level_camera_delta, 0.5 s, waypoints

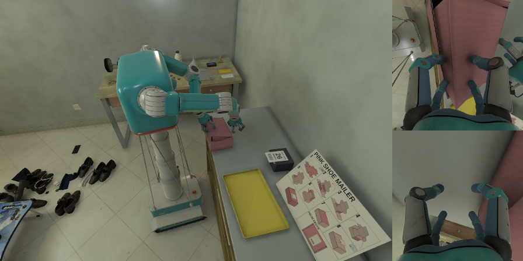R 224 944 1060, 19 93 31, -86 1 51, 70, tips 0 -41 123, 41 0 123, 0 42 123, -41 0 124. L 32 896 1020, 41 91 7, 51 -29 81, 60, tips 0 38 123, 36 0 123, 0 -36 123, -39 0 123. Base. Camera 1842, -4 67 74, 100 6 0

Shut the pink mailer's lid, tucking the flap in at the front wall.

R500500500500500500501t500500500i500500500m500500500r500500500 L490524499495500524505t500502501i503500501m500497501r499500501 B500500500
